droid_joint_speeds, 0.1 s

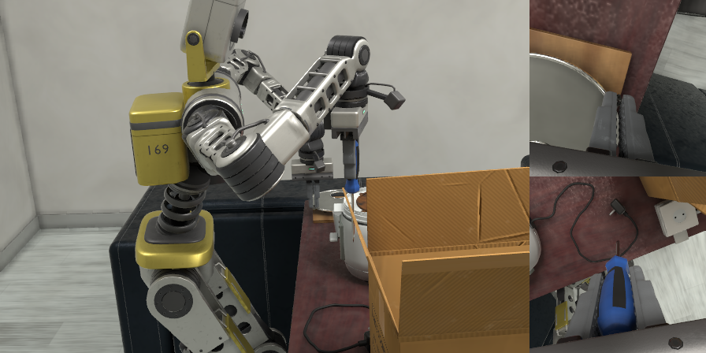R joints 117 80 -84 123 -66 114 -112, 298 -329 363, 0 0 -100, -33 -94 0, 24. L joints 92 79 -127 125 68 -61 -44, 293 327 44, 0 0 -100, -99 10 0, 5. Torso joints 396. Base. Camera 97 -1621 817, 3 94 -33, 100 -6 -7

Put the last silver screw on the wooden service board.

[0.00, 0.00, 0.00, 0.00, 0.00, 0.00, 0.00, 1.00, 0.00, 0.00, 0.00, 0.00, 0.00, 0.00, 0.00, 0.95, 0.000, 0.000, 0.000, 0.00]
